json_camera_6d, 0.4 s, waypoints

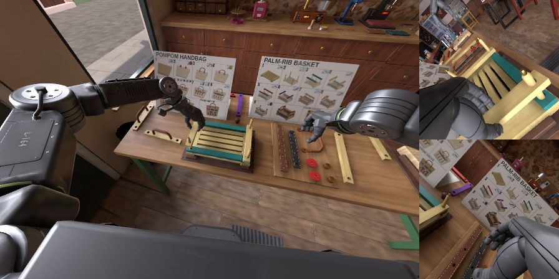R 316 -18 453, -1 60 80, 18 -79 59, 38, tips 12 14 104, 18 65 106, 3 65 105, -11 65 102, -24 67 92. L -65 -51 621, 0 60 80, -97 -18 14, 22, tips 12 -21 105, 18 -55 106, 3 -56 105, -11 -56 102, -23 -52 92. Base. Camera 564, 0 -60 -80
{"right": {"position": [0.316, -0.018, 0.453], "rotation": [-0.984, -0.147, 0.099, 0.177, -0.787, 0.591], "gripper": 0.038, "thumb": [0.012, 0.014, 0.104], "index": [0.018, 0.065, 0.106], "middle": [0.003, 0.065, 0.105], "ring": [-0.011, 0.065, 0.102], "little": [-0.024, 0.067, 0.092]}, "left": {"position": [-0.065, -0.051, 0.621], "rotation": [-0.228, 0.782, -0.580, -0.974, -0.182, 0.138], "gripper": 0.022, "thumb": [0.012, -0.021, 0.105], "index": [0.018, -0.055, 0.106], "middle": [0.003, -0.056, 0.105], "ring": [-0.011, -0.056, 0.102], "little": [-0.023, -0.052, 0.092]}, "base": [0.000, 0.000, 0.000]}

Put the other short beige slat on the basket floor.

{"right": {"position": [0.315, -0.018, 0.452], "rotation": [-0.985, -0.141, 0.105, 0.175, -0.793, 0.584], "gripper": 0.038, "thumb": [0.012, 0.014, 0.104], "index": [0.018, 0.065, 0.106], "middle": [0.003, 0.065, 0.105], "ring": [-0.011, 0.065, 0.102], "little": [-0.024, 0.066, 0.092]}, "left": {"position": [-0.066, -0.031, 0.648], "rotation": [-0.232, 0.780, -0.581, -0.973, -0.182, 0.145], "gripper": 0.008, "thumb": [0.012, -0.033, 0.102], "index": [0.017, -0.048, 0.104], "middle": [0.003, -0.054, 0.105], "ring": [-0.010, -0.053, 0.101], "little": [-0.023, -0.052, 0.092]}, "base": [0.000, 0.000, 0.000]}
